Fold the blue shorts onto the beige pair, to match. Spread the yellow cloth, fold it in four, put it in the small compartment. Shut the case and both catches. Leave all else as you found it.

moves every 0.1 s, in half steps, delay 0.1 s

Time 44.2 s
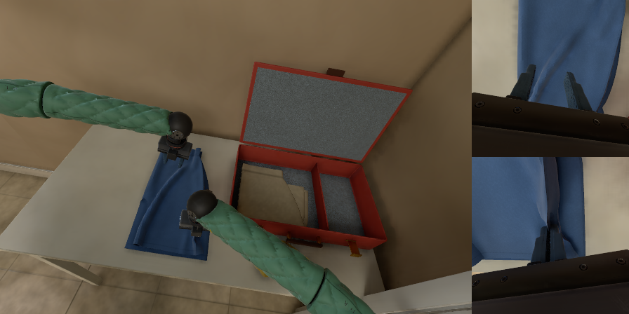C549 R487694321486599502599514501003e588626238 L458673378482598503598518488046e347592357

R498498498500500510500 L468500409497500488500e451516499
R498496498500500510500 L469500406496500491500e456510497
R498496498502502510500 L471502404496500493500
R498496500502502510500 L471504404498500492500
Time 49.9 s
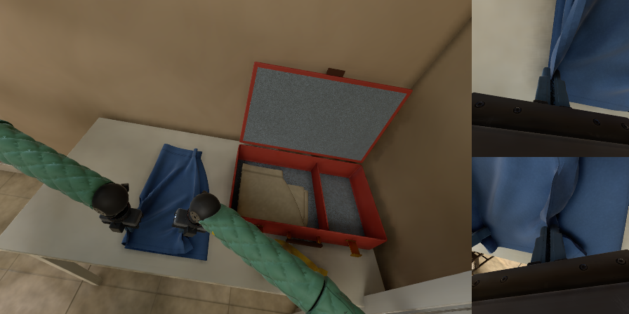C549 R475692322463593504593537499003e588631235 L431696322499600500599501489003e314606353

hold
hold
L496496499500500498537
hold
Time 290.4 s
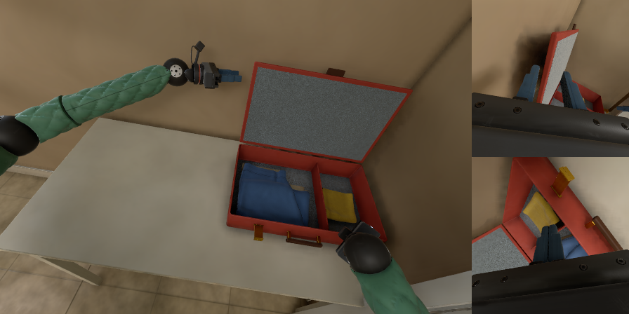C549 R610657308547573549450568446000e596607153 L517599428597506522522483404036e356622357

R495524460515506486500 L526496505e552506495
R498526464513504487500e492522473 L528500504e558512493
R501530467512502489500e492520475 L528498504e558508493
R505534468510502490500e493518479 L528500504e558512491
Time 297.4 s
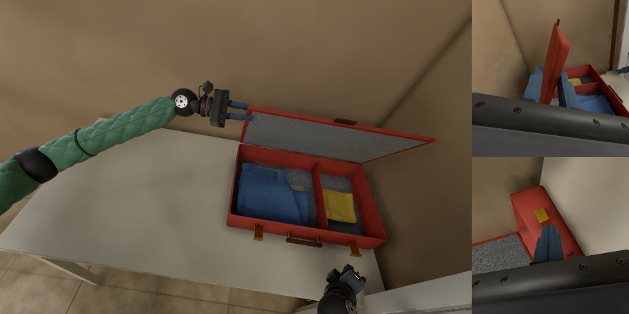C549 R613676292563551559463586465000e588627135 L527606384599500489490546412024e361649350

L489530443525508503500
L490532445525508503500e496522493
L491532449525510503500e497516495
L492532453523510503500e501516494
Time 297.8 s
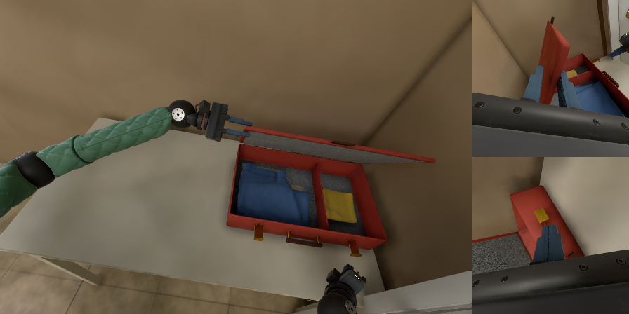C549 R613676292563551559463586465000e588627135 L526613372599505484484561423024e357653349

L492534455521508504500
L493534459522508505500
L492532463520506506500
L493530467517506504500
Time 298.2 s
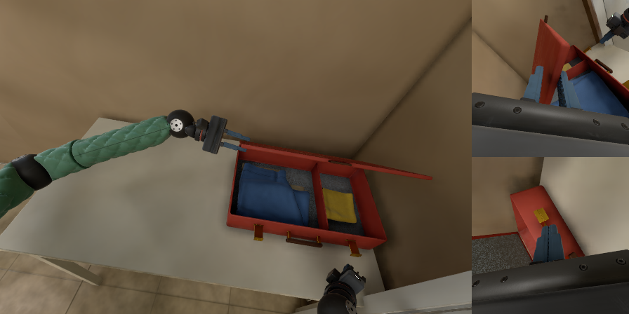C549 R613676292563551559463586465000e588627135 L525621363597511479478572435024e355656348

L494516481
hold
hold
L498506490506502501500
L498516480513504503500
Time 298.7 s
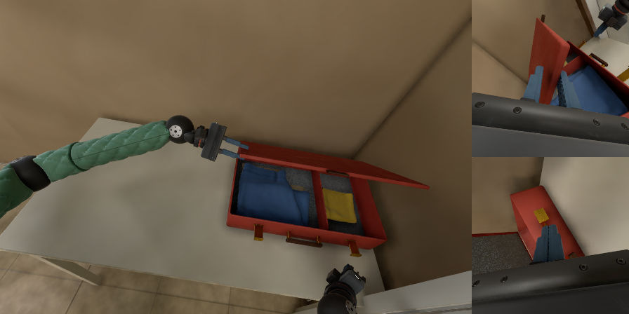C549 R613676292563551559463586465000e588626135 L524625360597513478476576439024e353657347

L496526472515504505500
L494530473517504504500
L494538471520506506500e500504498
L494542471522506505500
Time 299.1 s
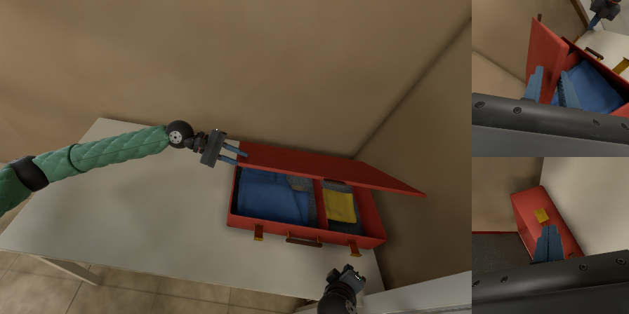C549 R613676292563551559463586465000e588626135 L524630356596518477472581448024e352658347

L494544471522506505500
L495548470522506507500e500502500
L494546475522504507500e500496502
L495548477524504507500e500500500
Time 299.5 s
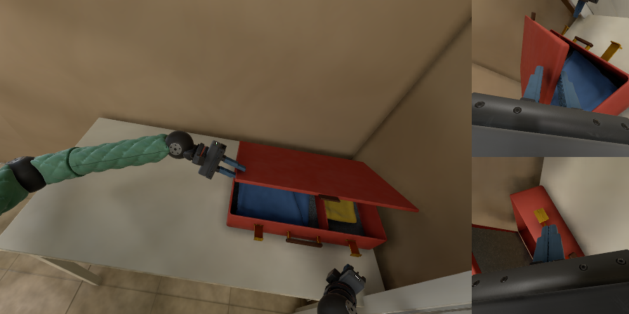C549 R613676292563551559463586465000e588627135 L523642349593528477465587465024e350657348

L495550479522504507500e502500500
L496548480522504505500
L497544484519502504500
L495542487517500502500
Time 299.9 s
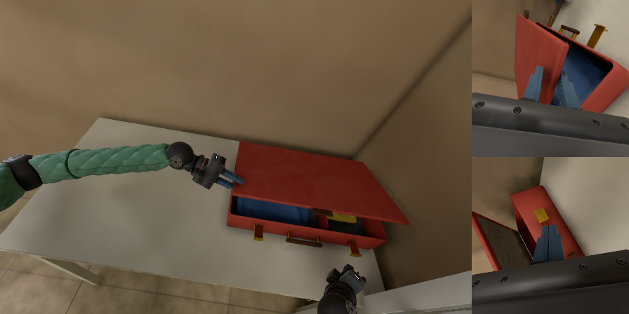C549 R613676292563551559463586465000e588626135 L523651346591535479461590479024e349657348

L495538489516500499500
L496532491514500499500
L496518493
L497502497504500499500
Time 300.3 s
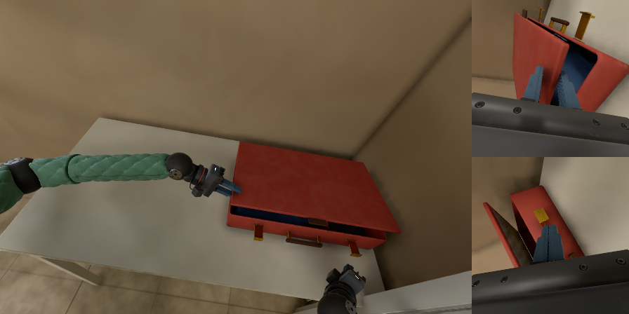C549 R613676292563551559463586465000e588626135 L522660344591537483461591489024e347660346

hold
hold
L497500497501500504500
L497504497504502507500
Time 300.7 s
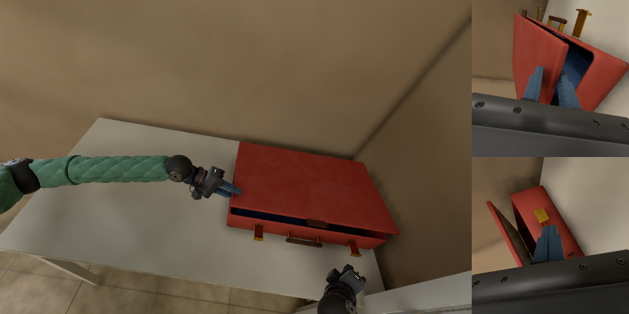C549 R613676292563551559463586465000e588626135 L522661343591537484461592491024e347660346

L497508495506502511500
L495512495509502514500
L495514495509502514500
L495512495509502514500
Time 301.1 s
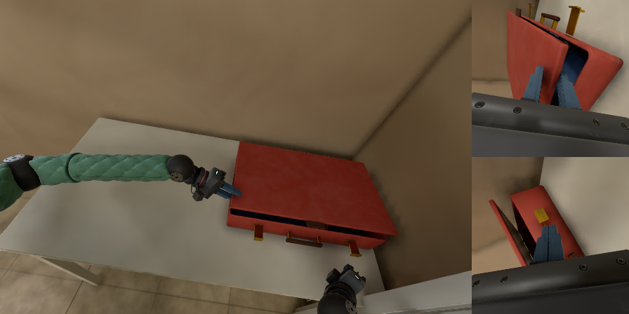C549 R613676292563551559463586465000e588626135 L522664343588545485454589495024e348656348

L495510497507500513500
L495508497506500511500
hold
L498496498
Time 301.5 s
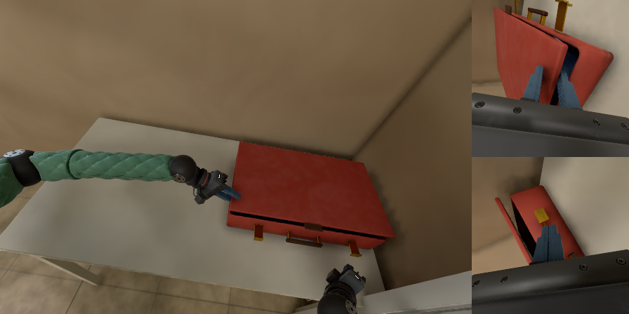C549 R613676292563551559463586465000e588626135 L521667342583554487446584500024e350652349

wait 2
L498496498
L498498498
L500500498
L500500498
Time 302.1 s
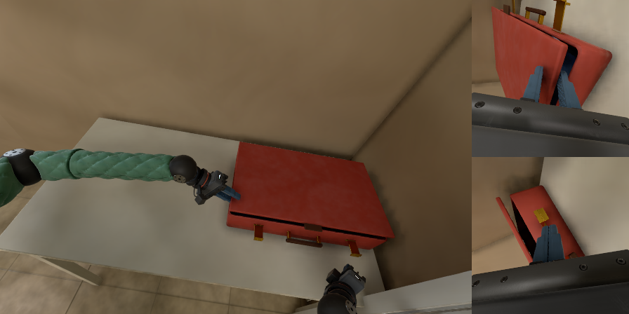C549 R613676292563551559463586465000e588626135 L521667342583554487445584501024e350652350

L498496498
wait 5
L496496499502500500500
L493496497
L491498498504500499500
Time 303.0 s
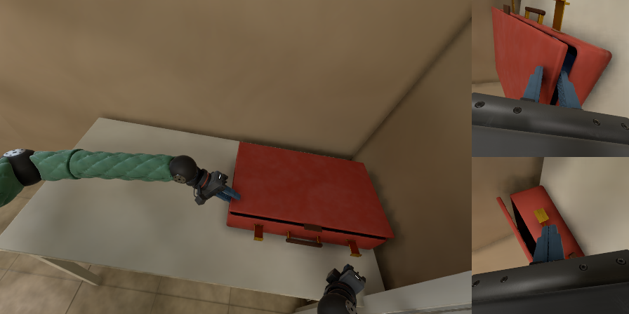C549 R613676292563551559463586465000e588626135 L521667342583554487445584501024e350652349

L491498498
hold
hold
L498496498
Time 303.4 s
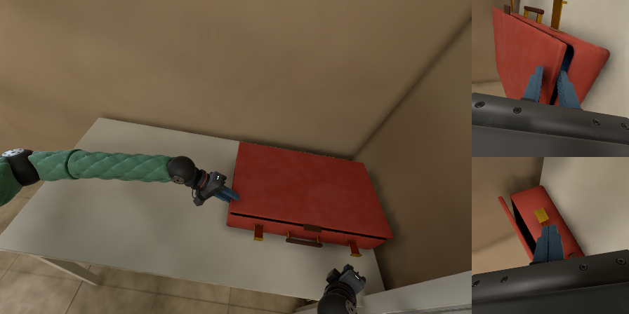C549 R613676292563551559463586465000e588626135 L520668342583554488446584502024e349652349

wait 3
L498498498
L498500498
L498500498502502500500
hold
L498498498
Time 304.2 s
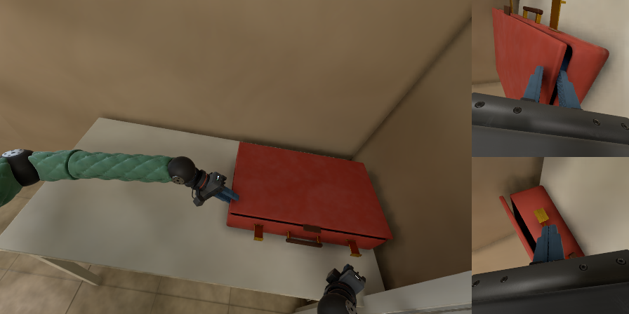C549 R613676292563551559463586465000e588626135 L520668342583554488446584503024e349652349

L496500499
hold
L498496498
hold
hold
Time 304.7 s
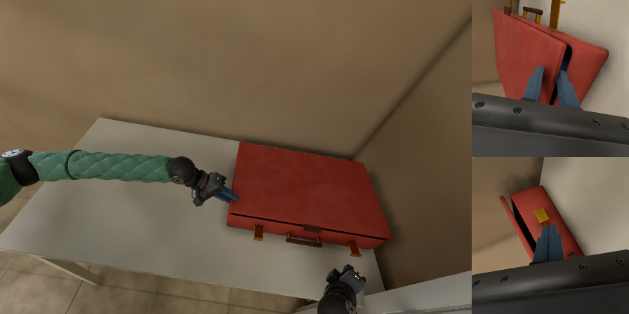C549 R613676292563551559463586465000e588626135 L520669342583554488446584503024e349653349

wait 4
L496496499
L494496499
hold
L494496499
L494498499
L492498500
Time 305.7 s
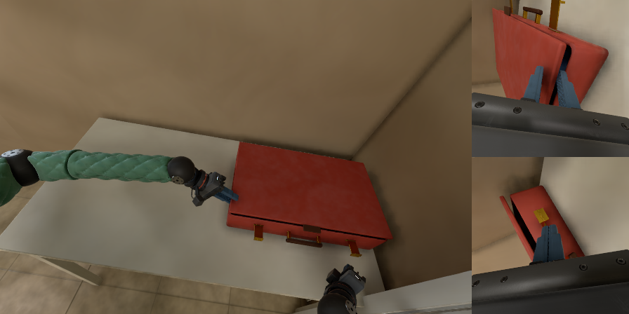C549 R613676292563551559463586465000e588626135 L520668342583554488446584503024e348653349

L494500499
L494500499
L494500499
hold
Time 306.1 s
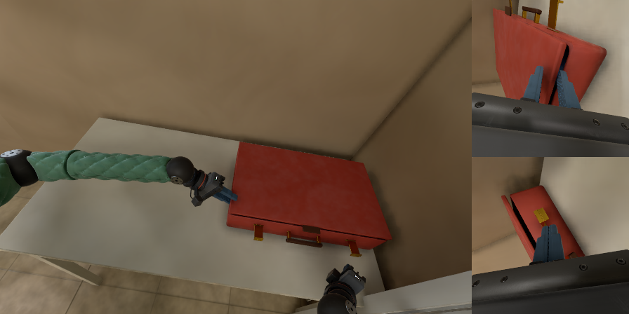C549 R613676292563551559463586465000e588626135 L519669342583554488446584503024e347653349

L496498499
L496498499
L493500497
L493500497
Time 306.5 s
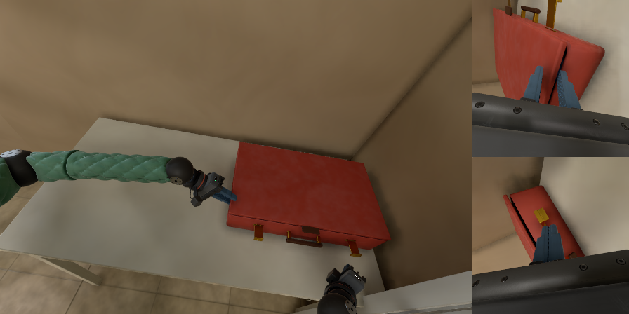C549 R613676292563551559463586465000e588626135 L518670343583554488446584504024e347653349

L496500499
L496500499
hold
L496500499
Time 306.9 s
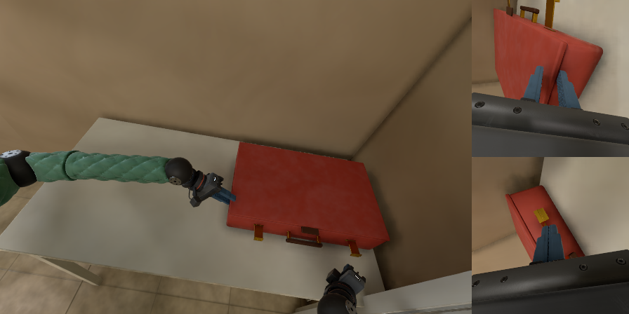C549 R613676292563551559463586465000e588626135 L518670342583554488446584504024e346653349

L496500499
L494500499
L492498500
L492498500
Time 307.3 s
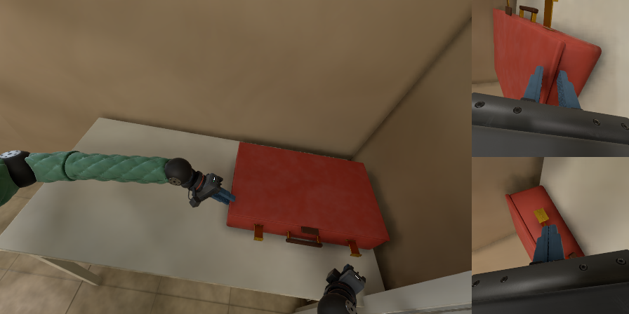C549 R613676292563551559463586465000e588626135 L517671343583554488446584503024e346654349

hold
hold
hold
R500498498 L487488495502496500492
R502500498498500500500e510478518 L475478489504494501500
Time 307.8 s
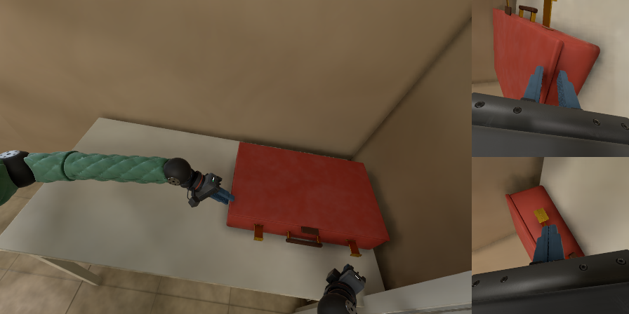C549 R613676292563551559463586465000e588626135 L517671343583554488446584503024e345654349

R504502499498500502500e513468522 L468472487504492501492
R504502501498500502500e513470522 L470472484504490499494
R506506501498500502500e513470520 L477478478504488499495
R508504500498500502500e513468520 L486484472502484500497
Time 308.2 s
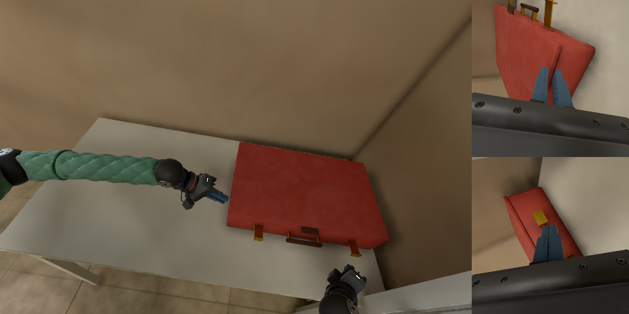C549 R614677292562552559462585464000e589624136 L511667341583555494445584503009e340653349

R510508500497500503500 L495488466502482500497
R509508502497500503500 L500490463502480500500
R509506504497500503500 L505490458502478498500
R510508506497500503500e514470528 L509492455500476498500
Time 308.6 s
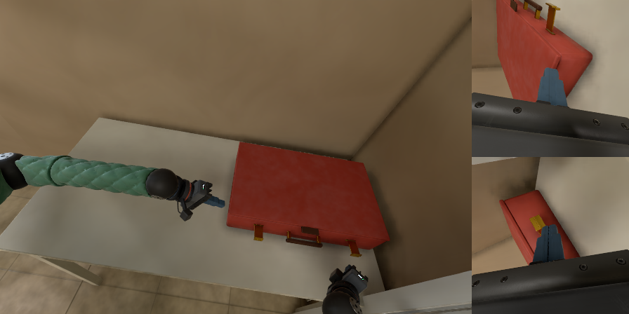C549 R617680293561555557460583462000e590619138 L510664333583555507446584496000e343659347

R511510506497500503500e515466531 L512492454500474498500
R511510506497500503500 L518492451500474498500
R511510506497500503500 L518496451502474500500
R512508508498500502500 L518494453502474500500
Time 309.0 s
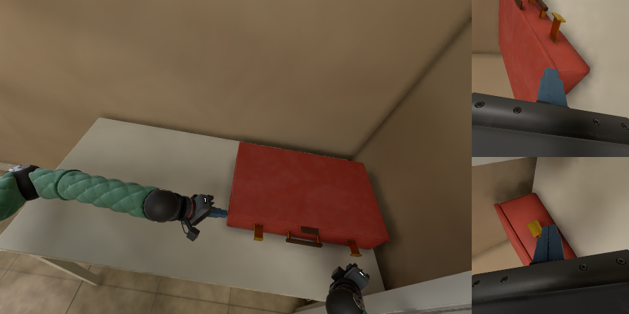C549 R619682294559558556458582460000e592616141 L513664325582554520448584487000e350666343

R512510510 L517496457502474498500
R512510510 L518502459500476498500
R511508512 L517508464502478498500
R511508512 L517512464502478498500
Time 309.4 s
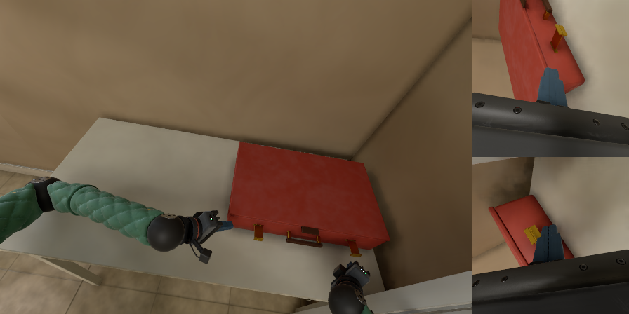C549 R622685296559559556457581460000e593614145 L517664316577553535452585478000e363674338

R511510512 L517516466502478498500
R511508512 L517518466502478498500
R498494498 L498496500500500500500
R490488494 L498498500
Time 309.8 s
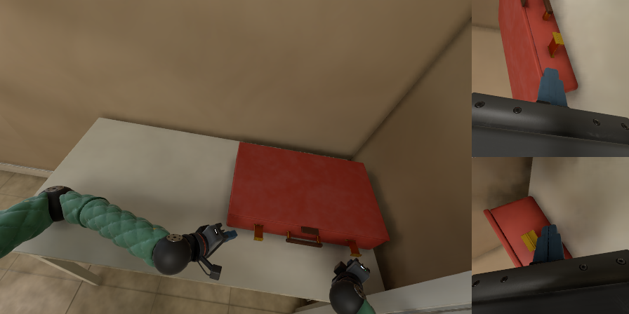C549 R625688299559559556457581460000e595611150 L520666311574552544455586474000e370679334

hold
hold
hold
hold
Le503480512
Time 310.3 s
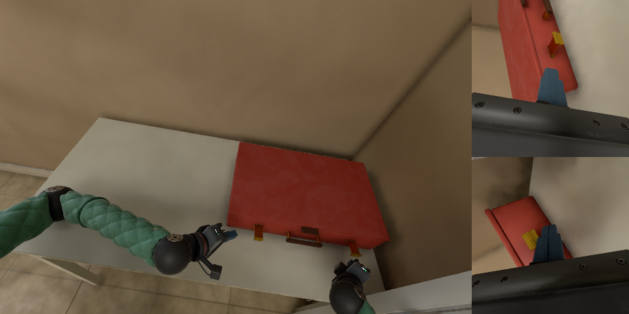C549 R625687298559559556457581460000e594612148 L520666311573552544455585474000e370679334

Le503450530
Le503432540
Le503426540
Le504424536
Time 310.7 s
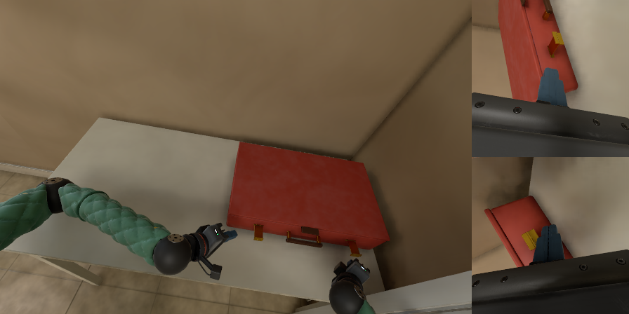C549 R624687298559559556457581460000e594612148 L520666311574552544455586474000e370671339

L498496498e505424534
Le507426531
Le508424529
Le510422526
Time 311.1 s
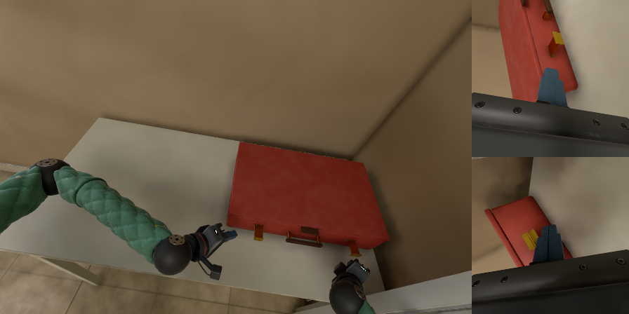C549 R624687298559559556457581460000e594612148 L520666311574552544455586474000e370655347

Le511418524
Le515420519
Le514420517
Le519424512
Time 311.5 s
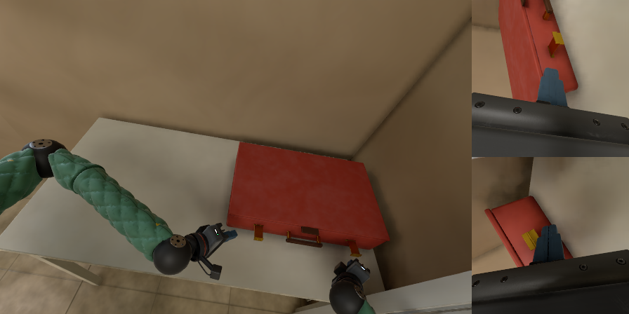C549 R624687298559559556457581460000e594612148 L520666311574552544455586474000e372634353

Le521422510
Le520422508
Le519434504
hold
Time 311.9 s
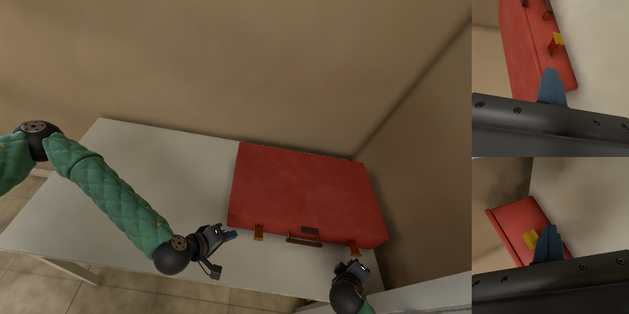C549 R624687298559559556457581460000e594612148 L520666311574552544455586474000e375618355

hold
hold
hold
hold
R503500503
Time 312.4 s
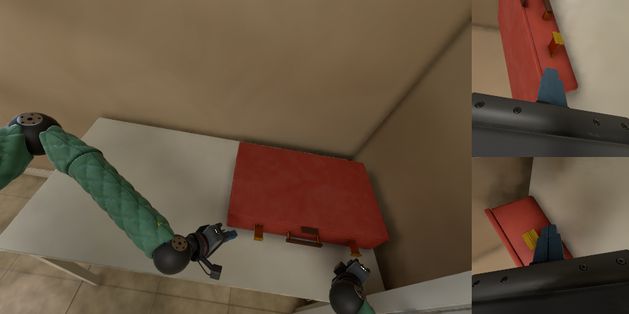C549 R624687298559559556457581460000e594612148 L520666311574552544455585474000e375617355

R508504510
R511508514
R512508516
R511508514
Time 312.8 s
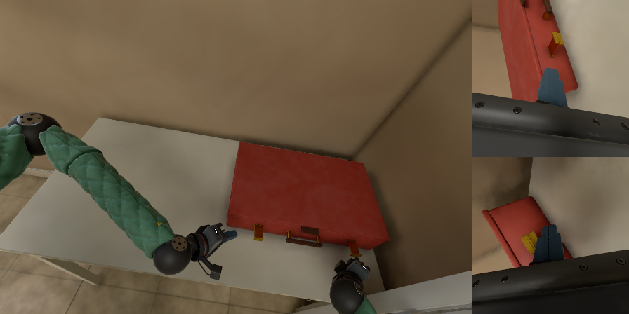C549 R627689301559559556457581460000e596610153 L520666311574552544455585474000e375617355

R509504512
R503494505
R500482498
R498476492
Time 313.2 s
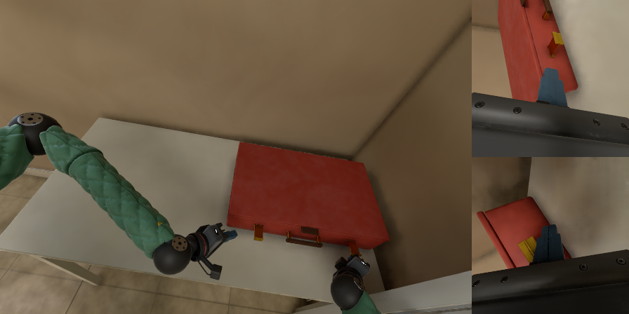C549 R629690303559559556457581460000e596609155 L520666311574552544455585474000e375617355

R497474495
R497474497
R498476498
R498476500
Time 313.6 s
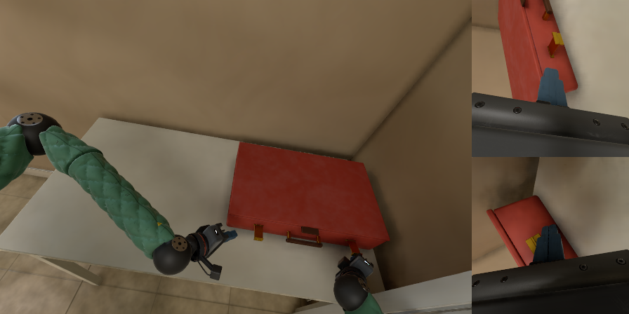C549 R628685302559559556457581460000e595610152 L520666311574552544455585474000e375617355

R498474502
R499474504
R499476506
R498478511
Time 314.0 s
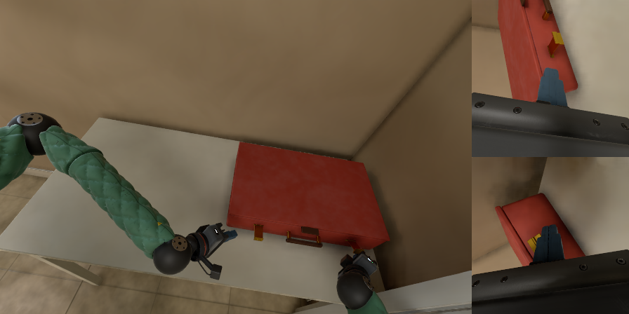C549 R629682303559559556457581460000e595610151 L520666311574552544455585474000e375617355

R499480513
R499482513
R501484512
R500488510
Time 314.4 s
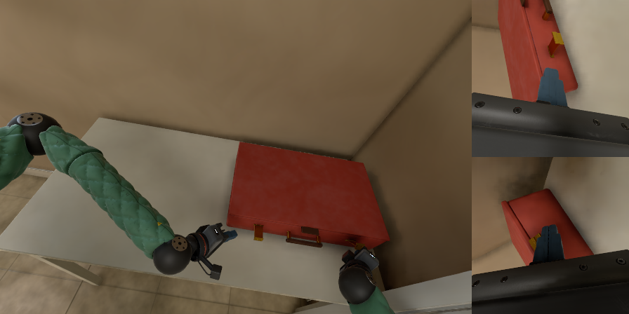C549 R629678305559559556457581460000e596609153 L520666311574552544455585474000e375617355

R498490509
R498490509
R499490506e505494521
R498494502e504498518
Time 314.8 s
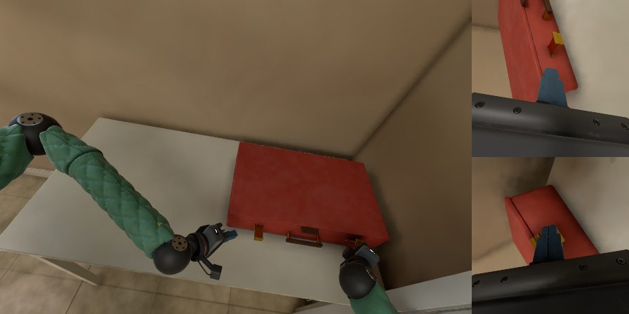C549 R629677308559559556457581460000e596608155 L520666311574552544455585474000e375617355

Re503496516
hold
hold
hold
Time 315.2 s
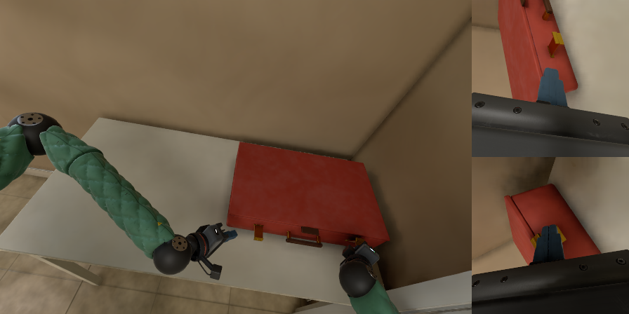C549 R629677308559559556457581460000e596608156 L520666311574552544455585474000e375617355

hold
R498494500
hold
hold
hold
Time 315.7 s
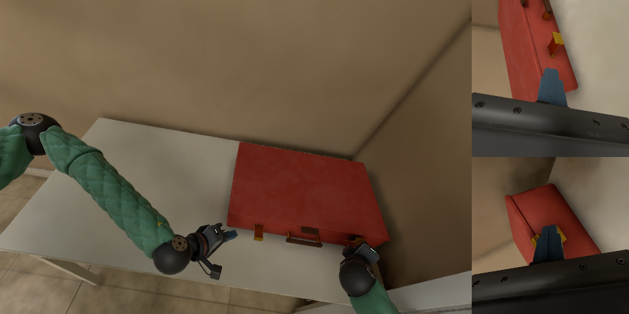C549 R629676308559559556457581460000e597608156 L520666311574552544455585474000e375618355

R498494498
R498492500
R499492504
R499492504
R499494504
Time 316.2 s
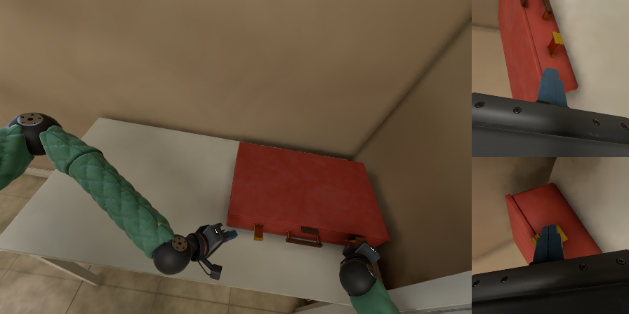C549 R629676309559559556457581460000e597607157 L520666311574552544455585474000e375618355

R498494502
R497494505
hold
R497494505e504496520
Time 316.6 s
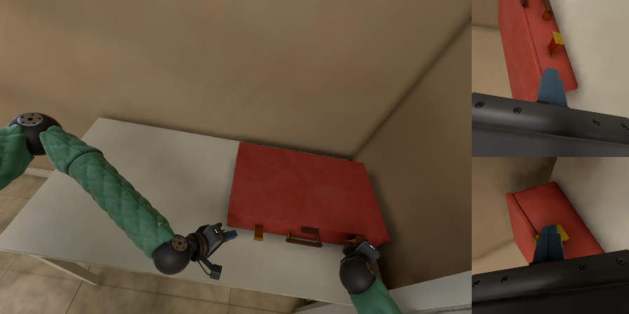C549 R629676310559559556457581460000e597607158 L520666311574552544455585474000e375618355

Re502498520
R499496504
hold
R497496503
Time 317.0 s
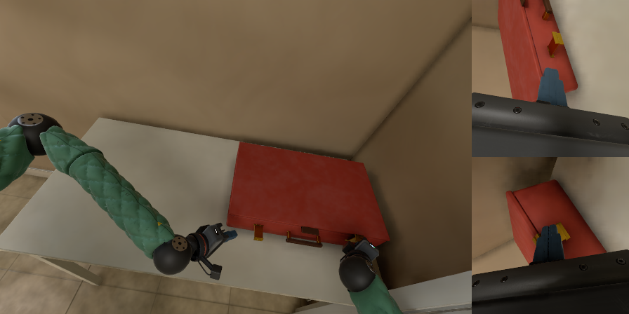C549 R630675311559559556457581460000e597607159 L520666311574552544455585474000e375618355

R497496503e504498520 Le505504497
R499494504e505496521
R498498502e504496520
R499494504e504494520
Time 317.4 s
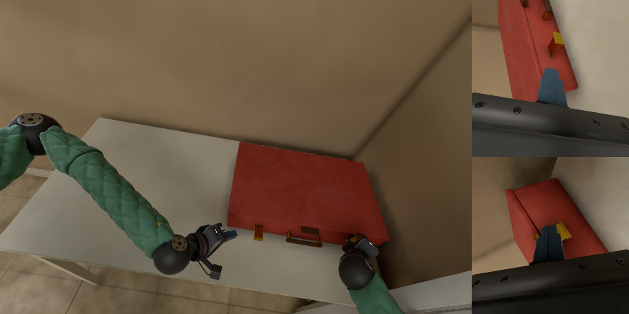C549 R630676312559559556457581460000e597607160 L520666311574552544455585474000e375618355

R497496503e504496520
R497496505e505496521 Le505504497
R497494505500500500500
R497496505
